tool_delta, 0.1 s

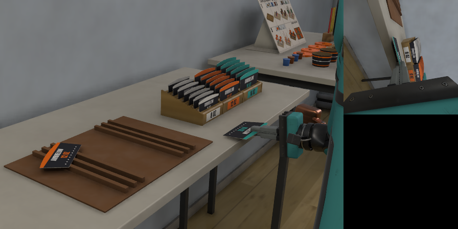R 237 424 1045, -82 14 56, -11 -99 8, 0. Camera 430, 1 34 94, 100 -2 0

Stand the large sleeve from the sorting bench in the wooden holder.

R500506499
